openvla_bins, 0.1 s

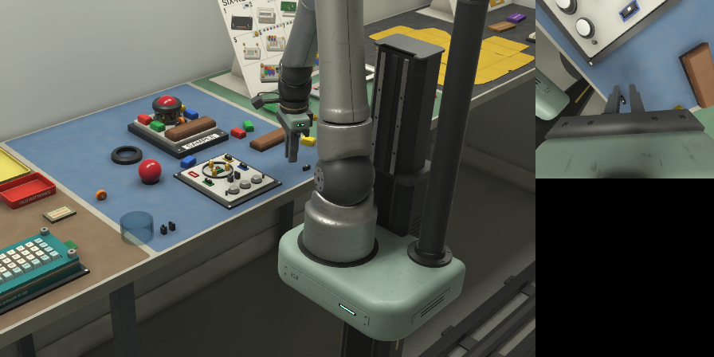R 56 -57 1777, -3 87 50, -28 -49 83, 16. Base. Camera 883, 3 -86 -50

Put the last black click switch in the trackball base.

136 128 129 129 112 119 37 128 128 128
